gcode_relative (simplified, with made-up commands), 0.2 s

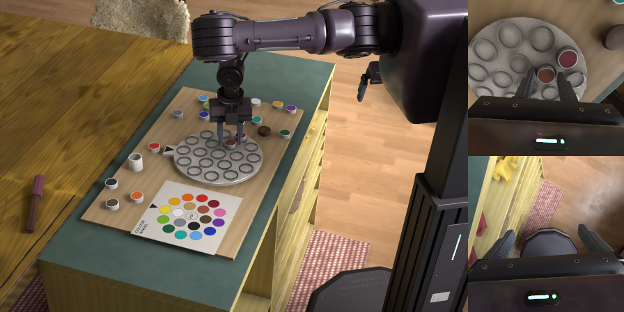R 376 -24 87, 27 1 -96, 1 -100 -1, 110. L 286 434 49, 0 0 -100, -10 -99 0, 39. Base. Camera -1139 719 1100, 78 -16 -61, -19 -98 2

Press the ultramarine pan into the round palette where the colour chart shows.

T2 G91 G1 X10.0 Y2.6 Z11.8 A0.0 B0.0 C0.0 S41.8
